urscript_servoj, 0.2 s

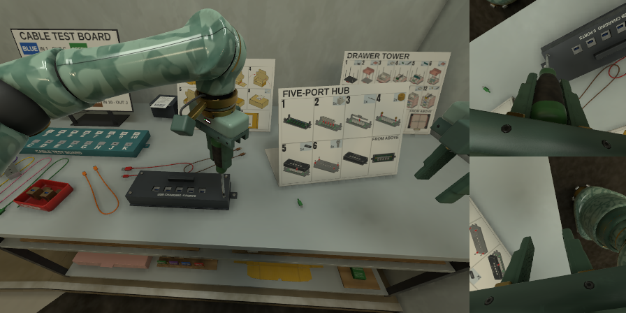R joints 114 72 -77 124 -125 140 92, 377 -323 232, 0 0 -100, -100 0 0, 38. L joints 110 20 -83 99 143 -123 -98, 458 48 198, 1 1 -100, 65 76 1, 29. Torso joints 275. Base. Camera 176 3 466, 74 4 -68, 5 -100 0
servoj([1.9911, 1.2520, -1.3483, 2.1622, -2.1824, 2.4441, 1.6056]) # right
rq_move(166) # right
servoj([1.9177, 0.3528, -1.4494, 1.7332, 2.4915, -2.1416, -1.7100]) # left
rq_move(188) # left
set_torso([0.275])
set_base([0.000, 0.000, 0.0000])

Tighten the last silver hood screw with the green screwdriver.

servoj([1.9900, 1.2527, -1.3484, 2.1622, -2.1823, 2.4430, 1.6055]) # right
servoj([2.0045, 0.3596, -1.5538, 1.7330, 2.4856, -2.0074, -1.3337]) # left
rq_move(211) # left
set_base([0.000, 0.000, -0.0001])
